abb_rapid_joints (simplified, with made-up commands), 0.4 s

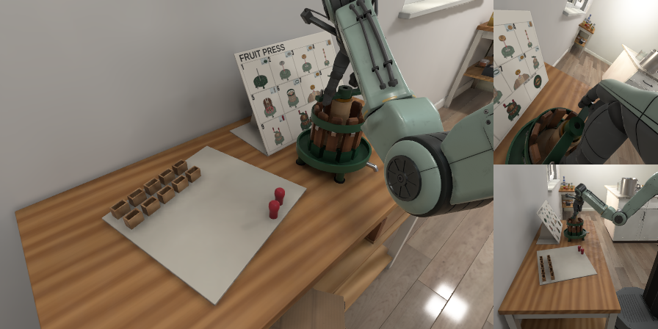R joints 29 28 95 -32 -99 58, 579 -391 222, 13 -2 -99, -12 -99 0, 77, tips 19 -9 148, 20 123 148, 8 52 89, -13 49 80. Torso joints 696. Base. Camera 231 245 518, 60 -51 -61, -66 -75 -1
MoveAbsJ [29.4,28.5,94.8,-31.6,-99.1,58.0], v10, fine, tool0;
g_MoveTo 77.3;
Set_thumb [18.8,-8.5,147.6];
Set_index [20.1,123.4,148.2];
Set_middle [8.3,52.4,89.1];
Set_ring [-13.3,48.6,79.8];
Set_torso [696.1];
Set_base [0.0,0.0,0.0];

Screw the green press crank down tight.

MoveAbsJ [28.1,29.4,92.9,-34.8,-101.5,67.7], v40, fine, tool0;
g_MoveTo 62.3;
Set_thumb [27.4,-9.0,147.6];
Set_index [16.5,111.3,150.8];
Set_middle [8.3,53.0,88.7];
Set_ring [-13.2,48.0,79.1];
